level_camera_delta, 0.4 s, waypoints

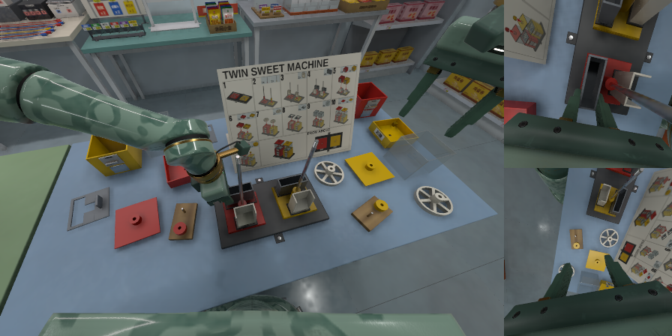R 293 195 244, -1 100 -1, -69 0 72, 60. L -65 428 226, 20 98 6, 25 0 -97, 26. Base. Head 0 54. Camera 497, 0 81 59, 100 0 0

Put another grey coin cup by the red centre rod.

R500500500 L503500500500500500474 B500500500
